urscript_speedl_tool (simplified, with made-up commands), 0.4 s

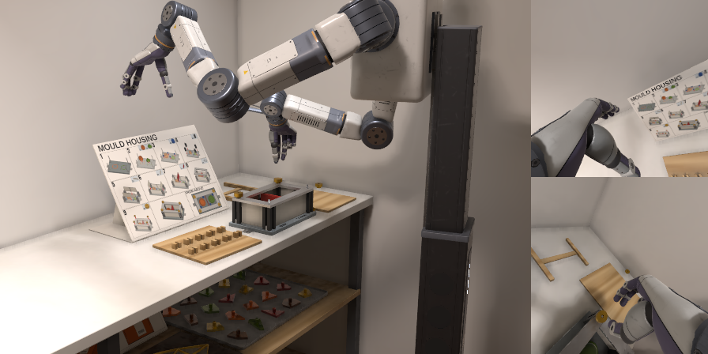R 41 491 2182, 0 100 0, 30 0 95, 33, tips 15 23 124, 24 70 125, 6 71 125, -10 41 66, -22 39 59. L -307 239 1855, 0 100 0, 91 0 -40, 96, tips 15 12 123, 21 -106 124, 4 -106 125, -13 -107 122, -28 -104 102. Base. Camera 666, 0 25 97, 100 0 0

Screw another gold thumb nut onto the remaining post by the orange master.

right: speedl(in_tool([0.000, -0.001, -0.006, 0.00, 0.00, 0.00]), a=5)
right: rq_move(169)
right: set_thumb([0.000, 0.000, 0.000])
right: set_index([0.000, 0.000, 0.000])
right: set_middle([0.000, 0.000, 0.000])
right: set_ring([0.000, 0.000, 0.000])
right: set_little([0.000, 0.000, 0.000])
left: speedl(in_tool([0.000, 0.000, 0.000, 0.00, 0.00, 0.00]), a=5)
left: rq_move(0)
left: set_thumb([0.000, 0.000, 0.000])
left: set_index([0.000, 0.000, 0.000])
left: set_middle([0.000, 0.000, 0.000])
left: set_ring([0.000, 0.000, 0.000])
left: set_little([0.000, 0.000, 0.000])
set_base([0.000, 0.001, 0.000])
